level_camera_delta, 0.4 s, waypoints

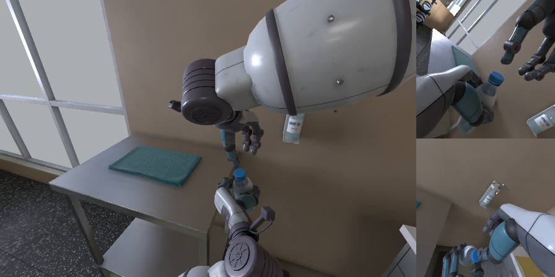R 95 257 431, 18 97 13, 64 -22 73, 44, tips 21 26 153, 30 91 154, 6 91 154. L 115 387 449, 56 18 81, 82 0 -57, 43, tips 22 -25 153, 30 -85 154, 6 -91 155. Camera 565, 0 44 90, 100 0 0

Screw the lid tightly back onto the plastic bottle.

R485504483505470489499t500500500i500500500m500500500 L500500500500500500485t499483497i500508498m501510497
